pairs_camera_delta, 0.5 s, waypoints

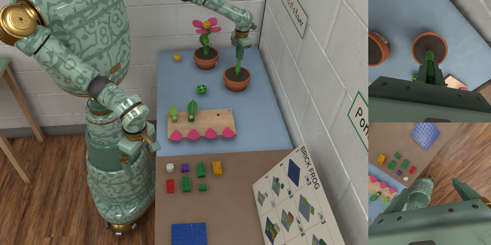R -132 114 1024, 3 69 72, -55 62 -56, 110. L 278 -335 1671, 3 70 71, 45 63 -64, 14. Base. Camera 1896, -3 -69 -72

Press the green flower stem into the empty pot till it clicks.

R: position x=+0 y=+0 z=+0 | L: position x=-1 y=+2 z=-1 rotation rx=+0.4 ry=+0.0 rz=+0.1 grip=-14 | base forward=+0 left=+0 turn_left=+0.0
